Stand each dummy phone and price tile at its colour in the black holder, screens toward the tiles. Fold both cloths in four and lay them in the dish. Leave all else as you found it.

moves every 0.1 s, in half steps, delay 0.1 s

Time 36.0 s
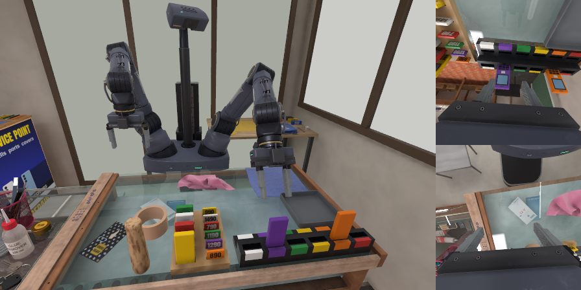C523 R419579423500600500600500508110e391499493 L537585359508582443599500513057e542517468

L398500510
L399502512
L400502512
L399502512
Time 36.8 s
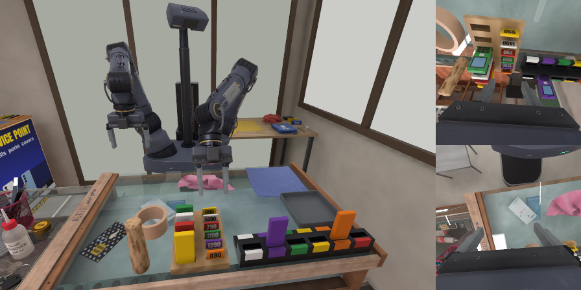C523 R419579423500600500600500508110e391499493 L495586363508582443599500513057e524514463

L423516502
L445512502
L473516495
L494522487
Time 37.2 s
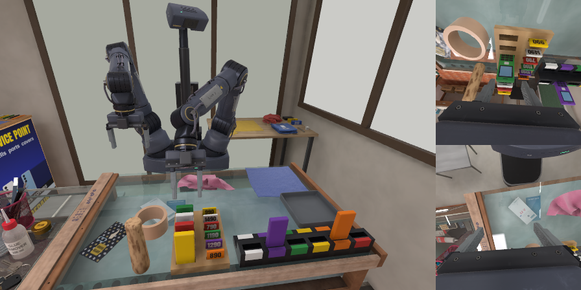C523 R419579423500600500600500508110e391499493 L478590363508582443599500513057e514515459

L505526483e502520477
L505526483
L503524483
L501524486
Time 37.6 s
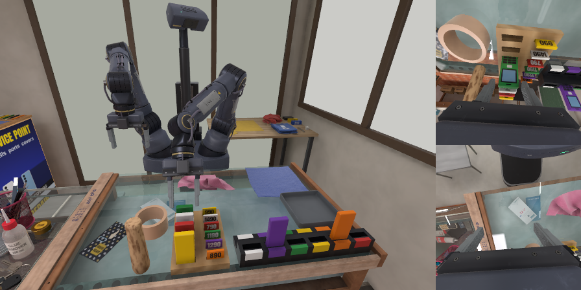C523 R419579423500600500600500508110e391499493 L477595360508582443599500513057e513519455

L503514491
hold
hold
hold
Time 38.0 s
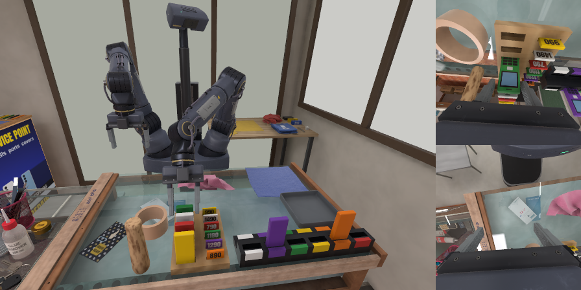C523 R419579423500600500600500508110e391499493 L478599357508582443599500513057e512521452

hold
L500498502500500500495
hold
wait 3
L500500502500500500495
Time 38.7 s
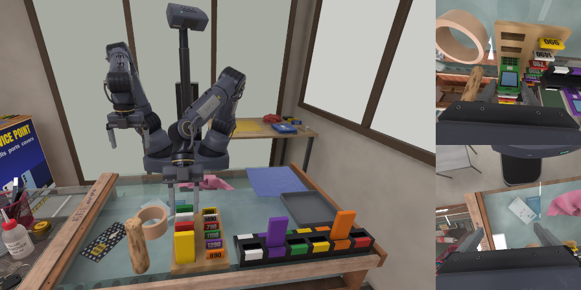C523 R419579423500600500600500508110e391499493 L478599357508582443599500513052e512521452

hold
L500498502500500500495
hold
L500498502500500500495
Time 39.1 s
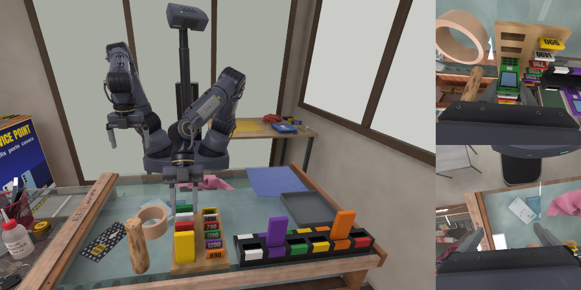C523 R419579423500600500600500508110e391499493 L478599357508582443599500513045e512521452

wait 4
L503498504
hold
hold
hold
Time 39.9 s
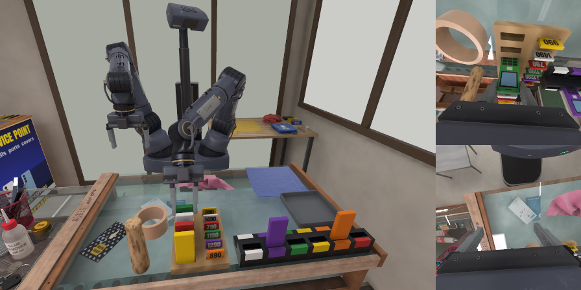C523 R419579423500600500600500508110e391499493 L478599358508582443599500513045e512521452

L500486502
L500476502
L500470502
L500472502
L500466502
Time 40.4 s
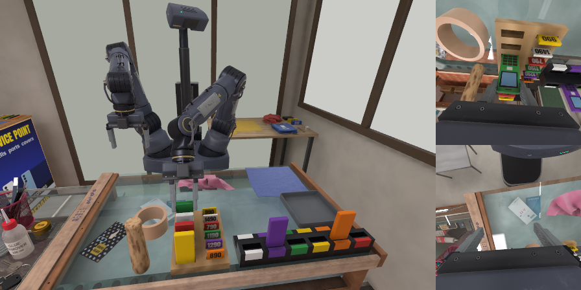C523 R419579423500600500600500508110e391499493 L478595358508582443599500513045e513520453

L507462503
L523464506
L546470506
L566480507
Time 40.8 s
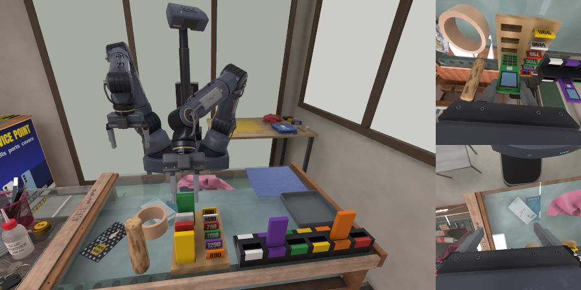C523 R419579423500600500600500508110e391499493 L480588358508582443599500513045e514518456

L579492508
L582498504
L583498499
L582498495
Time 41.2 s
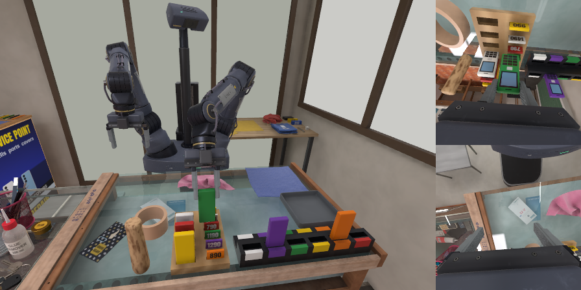C523 R419579423500600500600500508110e391499493 L495586358508582443599500513045e523516460

L582498494
L582500492
L582498492e541512505
L582496492e541514503
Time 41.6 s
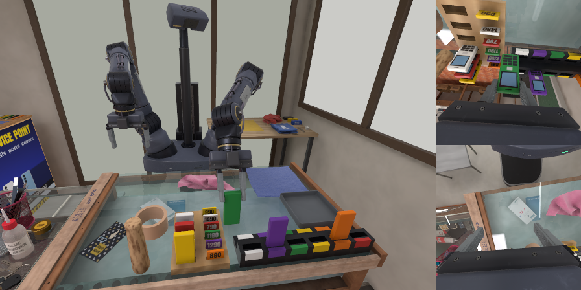C523 R419579423500600500600500508110e391499493 L512586356508582444599500513045e531517462

L582498492e537514504
L582498492e535516502
L580498492
L582498492
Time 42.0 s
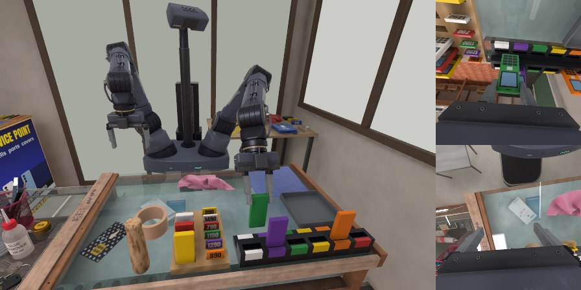C523 R419579423500600500600500508110e391499493 L532586354508582443599500513045e541521462

L581498490
L571502477
L559504465
L540506460
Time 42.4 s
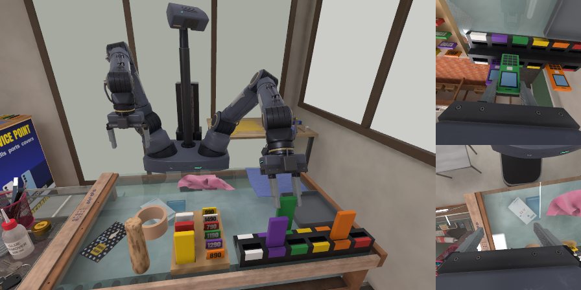C523 R419579423500600500600500508110e391499493 L546586351507582444599500513045e545525461

L525502467
L511500482
hold
hold
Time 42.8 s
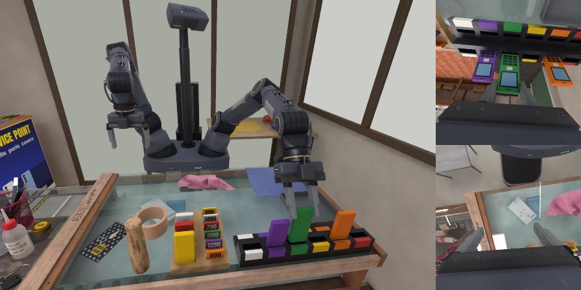C523 R419579423500600500600500508110e391499493 L552588344507582444599500513045e546531455

L498496502
hold
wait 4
L496496503
hold
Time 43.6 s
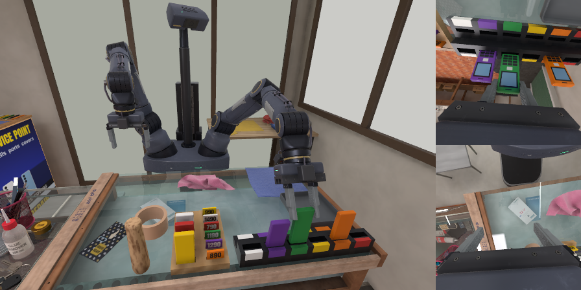C523 R419579423500600500600500508110e391499493 L552588343508582443599500513045e546531455

hold
hold
L498500502
L498502502
L498504502
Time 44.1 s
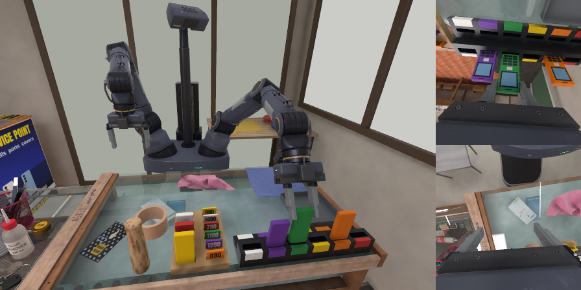C523 R419579423500600500600500508110e391499493 L552588343508582443599500513045e546531455

L498508502
L498510502
L498496502
hold
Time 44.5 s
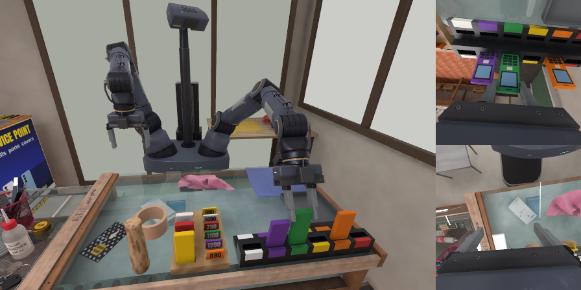C523 R419579423500600500600500508110e391499493 L552590343508582444599500513045e546532455

hold
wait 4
L500498502
hold
hold
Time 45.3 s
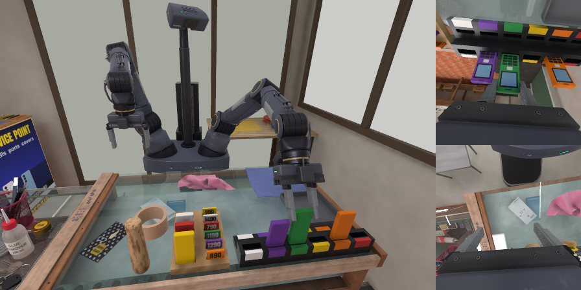C523 R419579423500600500600500508110e391499493 L552588343508582443599500513045e546531455

L500500502
L500506502
L500510502
L498510502
L498508502
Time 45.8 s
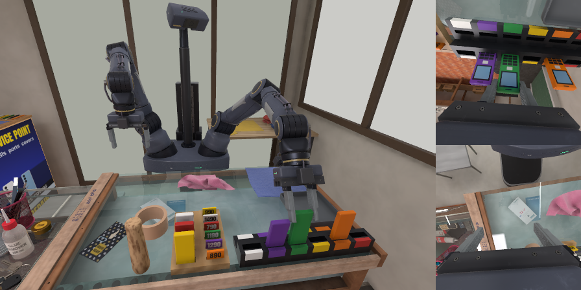C523 R419579423500600500600500508110e391499493 L552590343508582444599500513045e546532455

L498510502
L500510502
L500510502
L500510502
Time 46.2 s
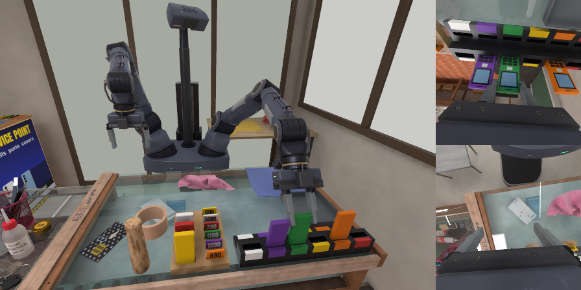C523 R419579423500600500600500508110e391499493 L552592343508582443599500513045e546532454

L498510500
L498510500
L498498502
hold
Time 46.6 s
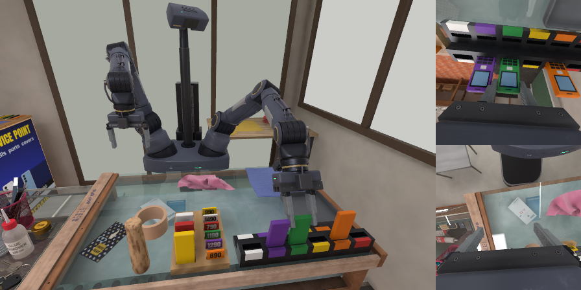C523 R419579423500600500600500508110e391499493 L552594343508582443599500513045e547533454

hold
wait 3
L498498500500500500510
L498498500500500500504
hold
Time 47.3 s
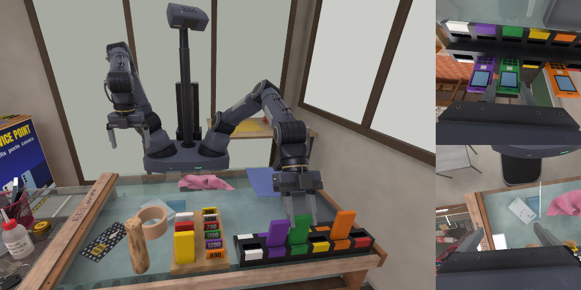C523 R419579423500600500600500508110e391499493 L552594343508582443599500513045e546532454

hold
hold
hold
hold
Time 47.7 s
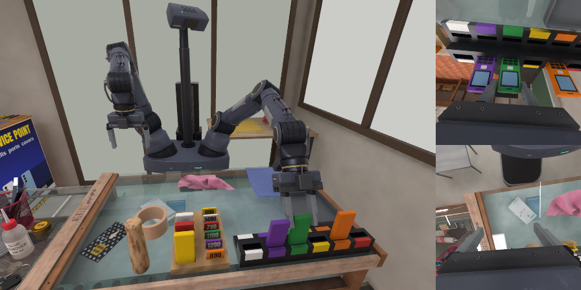C523 R419579423500600500600500508110e391499493 L552594343508582444599500513049e546533454

hold
L498484513
L496470523
L495460527
L496464525
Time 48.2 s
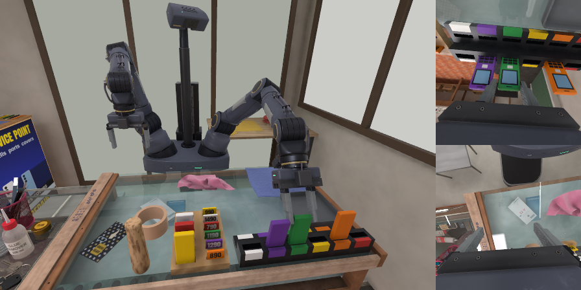C523 R419579423500600500600500508110e391499493 L552591345508582443599500513049e547530456

L497478517
hold
hold
hold
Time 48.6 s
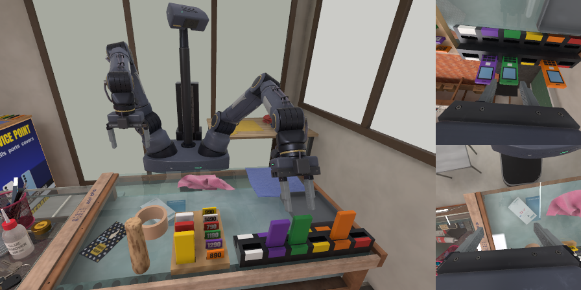C523 R419579423500600500600500508110e391499493 L551586349508582443599500513049e547527460

L481496505498500500508
L457492512
L428488517500500500500
L408488518
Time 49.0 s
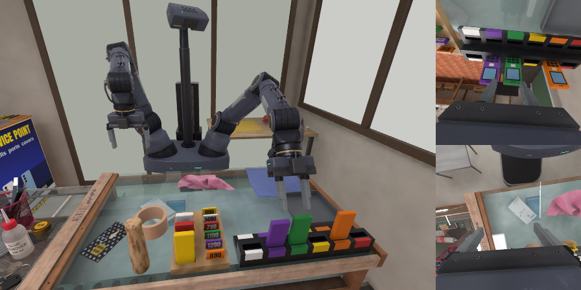C523 R419579423500600500600500508110e391499493 L547586349508582443599500513049e545525461

L397492516
L397496514
L399502514
L399502512
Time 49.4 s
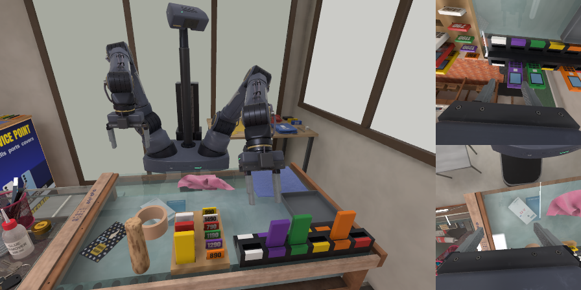C523 R419579423500600500600500508110e391499493 L528585353508582443599500513057e537519461

L399500512e459494487
L398500510
L398504510
L400506510
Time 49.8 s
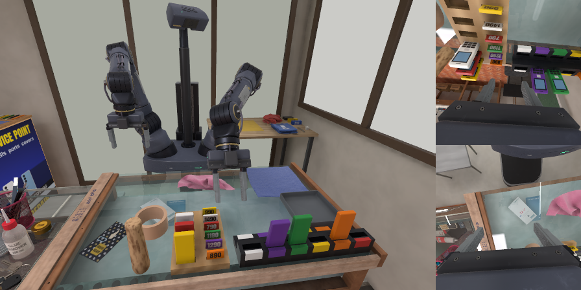C523 R419579423500600500600500508110e391499493 L506585355508582443599500514057e528517460

L400512508
L403518503
L425520499
L445518498
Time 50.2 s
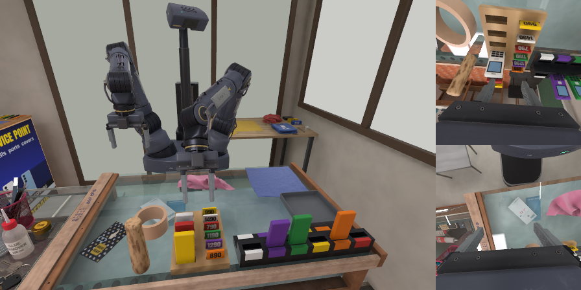C523 R419579423500600500600500508110e391499493 L486588356508582443599500514057e516518456

L474518492
L494522487
L505526483
L505526483
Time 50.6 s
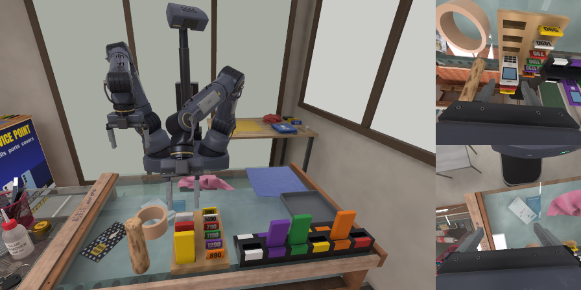C523 R419579423500600500600500508110e391499493 L478592354508582443599500514057e511521452

L503526485
L503522485
L503514491
hold
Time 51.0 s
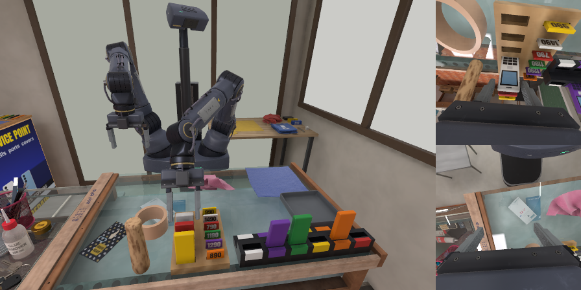C523 R419579423500600500600500508110e391499493 L479598350508582443599500514057e510525449

hold
hold
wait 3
L502498502
hold
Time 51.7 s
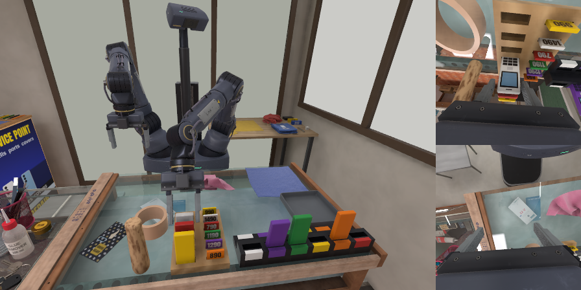C523 R419579423500600500600500508110e391499493 L479599350508582443599500513057e510525448

hold
hold
L500498502500500500495
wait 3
L500498502500500500495
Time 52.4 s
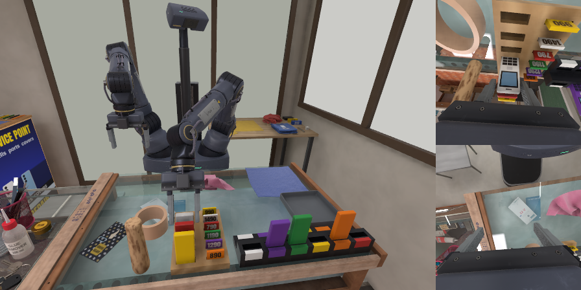C523 R419579423500600500600500508110e391499493 L479599350508582443599500513052e510525448

hold
L501498504500500500495
hold
L500498502500500500495
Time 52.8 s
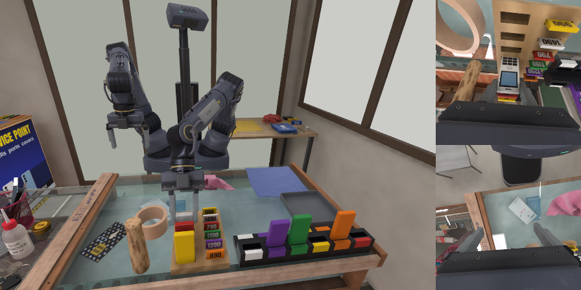C523 R419579423500600500600500508110e391499493 L479599350508582443599500513046e510525448

hold
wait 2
L500488502
L500478502
L501470504
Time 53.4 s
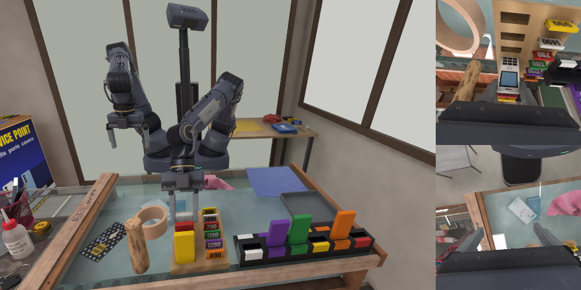C523 R419579423500600500600500508110e391499493 L479598350508582444599500513045e510525449

L501470504
L500466502
L504464501e511496504
L523462504e522492508
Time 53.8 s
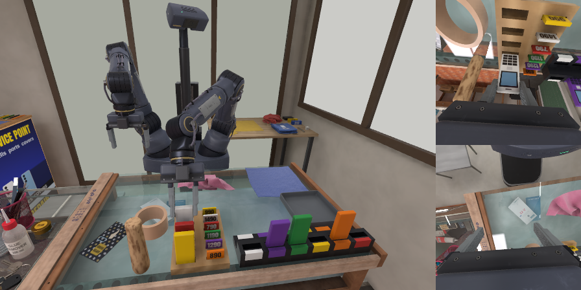C523 R419579423500600500600500508110e391499493 L479592350508582444599500513045e510524450

L544466506e531488515
L565480509e540488517
L574492507e544492517
L582498504e545496514
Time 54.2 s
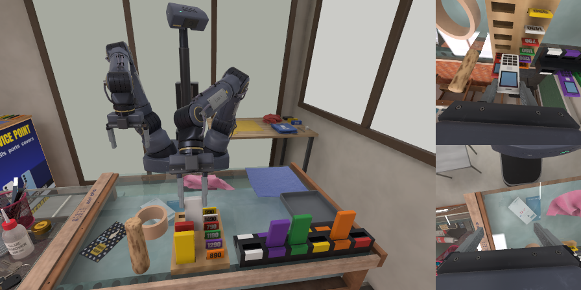C523 R419579423500600500600500508110e391499493 L489586351508582443599500513045e519521453

L581498498e543502511
L582498494
L582500492
L579498486
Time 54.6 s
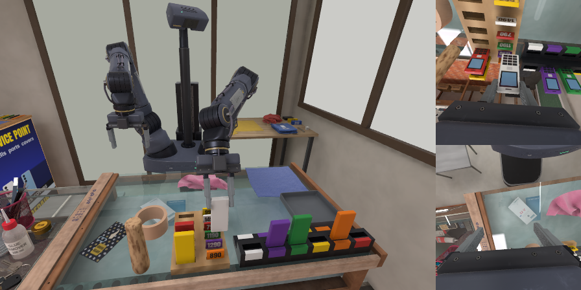C523 R419579423500600500600500508110e391499493 L504586350508582444599500513045e526521455

L576496482
L558498482
L541500479
L520500478
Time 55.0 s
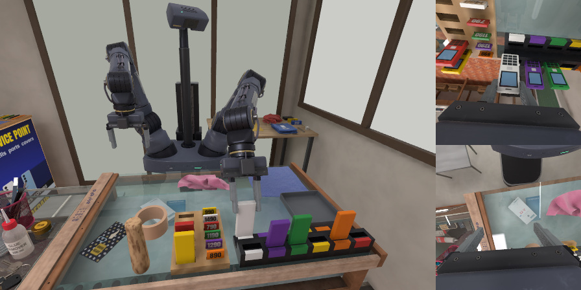C523 R419579423500600500600500508110e391499493 L519586346508582444599500513045e532524454

L513500479
L505502483
L503502485
L501502492
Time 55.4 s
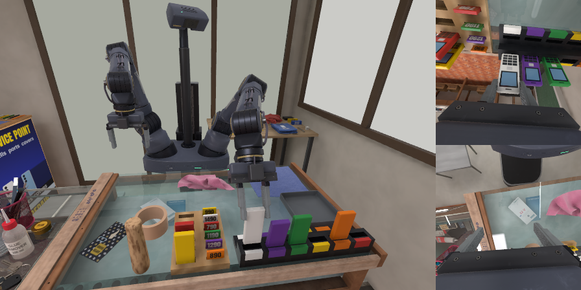C523 R419579423500600500600500508110e391499493 L522587341508582444599500513045e532528451

L499500496498500500500
hold
hold
hold
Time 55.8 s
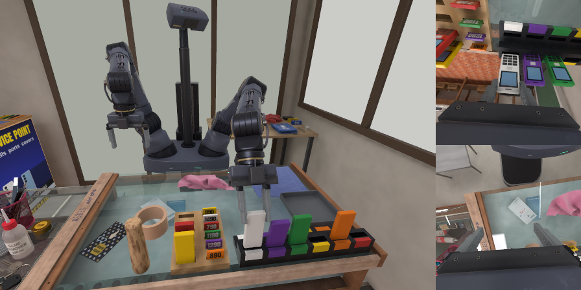C523 R419579423500600500600500508110e391499493 L522587339508582443599500513045e532529450

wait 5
L500500502
L500502502
L501506504
L499508504
L498508502
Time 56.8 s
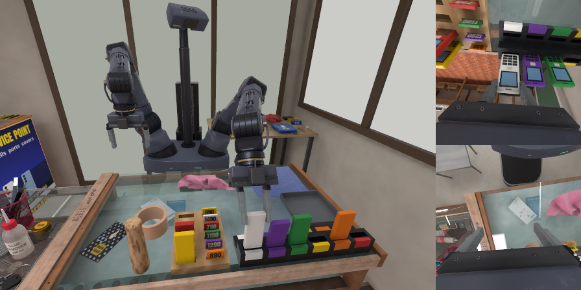C523 R419579423500600500600500508110e391499493 L523588339508582443599500513045e532529450

L498510502
L500512502
L500510502
L500510502
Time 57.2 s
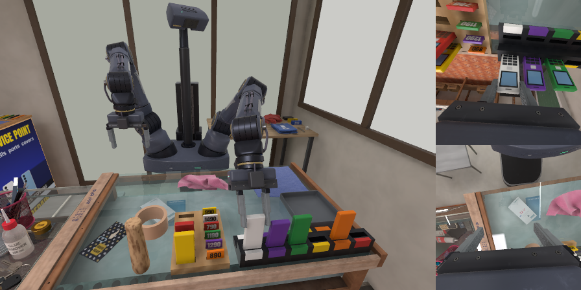C523 R419579423500600500600500508110e391499493 L523590339508582443599500513045e532529449

L498510502
L498510502
L500510502
L500510502
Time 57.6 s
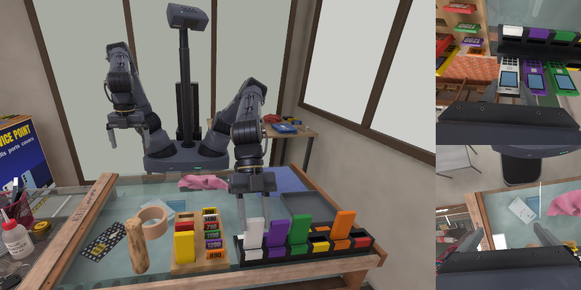C523 R419579423500600500600500508110e391499493 L522593339508582443599500513045e532530449

L500508502
L500498502
hold
hold
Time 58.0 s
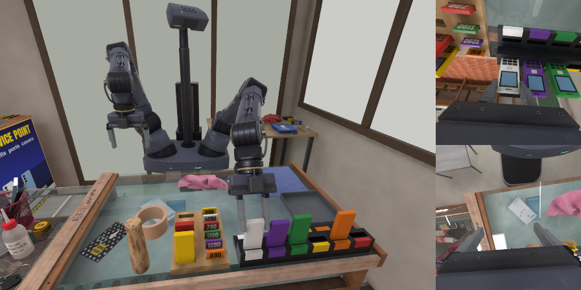C523 R419579423500600500600500508110e391499493 L523594339508582443599500513045e532530449

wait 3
L498498502500500500510
L498498502500500500504
hold
hold
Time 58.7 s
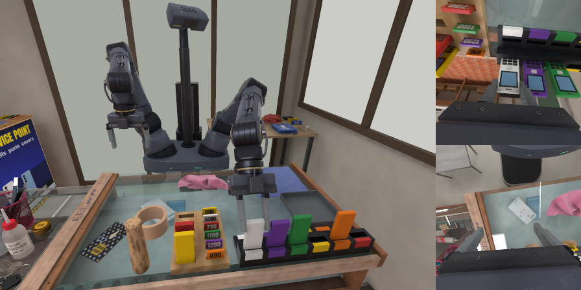C523 R419579423500600500600500508110e391499493 L523594339508582443599500514048e532530449

hold
hold
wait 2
L498484513
L498470523
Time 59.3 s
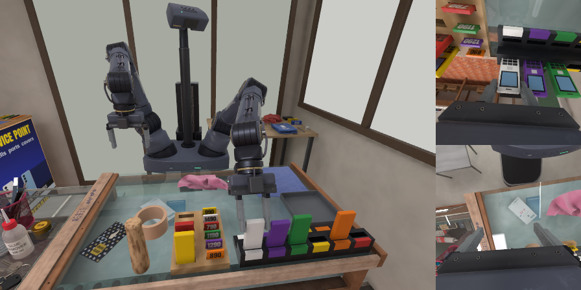C523 R419579423500600500600500508110e391499493 L522594339508582443599500513049e532530449

L497460527
L496464525
L497476517
hold
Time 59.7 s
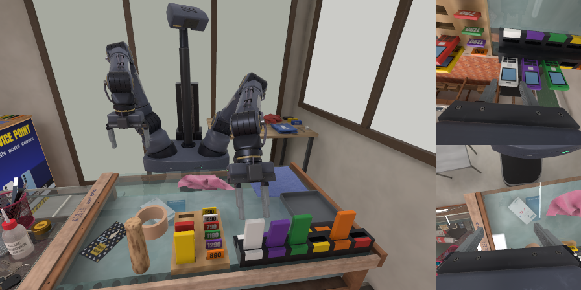C523 R419579423500600500600500508110e391499493 L522587344508582443599500513049e533525453

hold
hold
L485494507500500500509
L466492512
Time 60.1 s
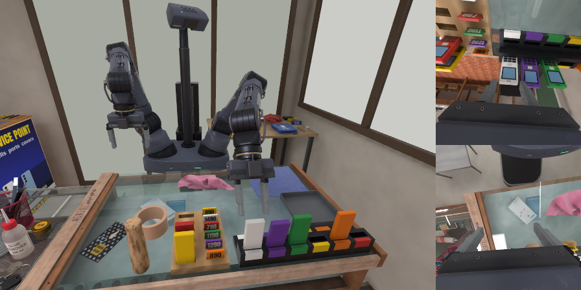C523 R419579423500600500600500508110e391499493 L522586345508582443599500514049e533525454

L440490517
L426492515
L417494513
L417500511
